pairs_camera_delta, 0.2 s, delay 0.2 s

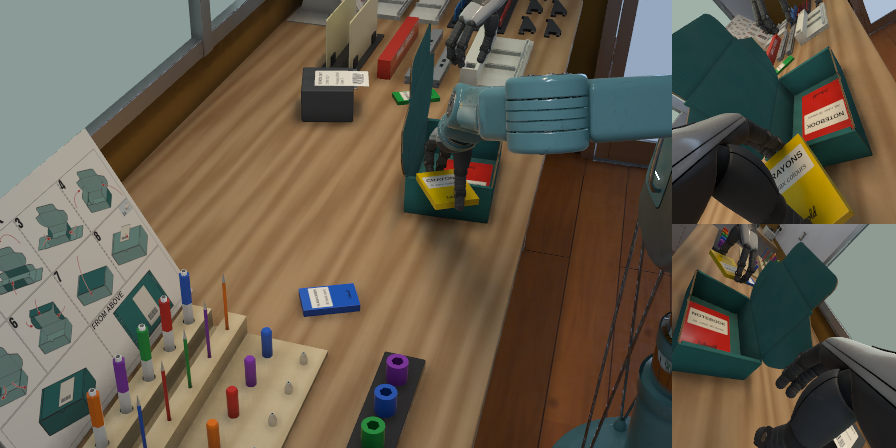R 270 -333 1823, -12 87 47, -78 21 -59, 47, tips 15 16 124, 21 78 125, 4 78 126. L 185 -66 1511, -1 82 58, 25 56 -79, 96, tips 15 13 123, 21 -101 126, 4 -100 125. Base. Camera 879, 1 -84 -55

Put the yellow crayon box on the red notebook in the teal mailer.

R: position x=+0 y=+0 z=+0 grip=+1 thumb thumb_x=+0 thumb_y=+0 thumb_z=+0 | L: position x=+12 y=-29 z=+43 rotation rx=-0.1 ry=+7.2 rz=+4.9 grip=-13 thumb thumb_x=-1 thumb_y=-10 thumb_z=+3 index index_x=+0 index_y=+5 index_z=+2 middle middle_x=+0 middle_y=+6 middle_z=+0 | base forward=+0 left=+0 turn_left=+0.0
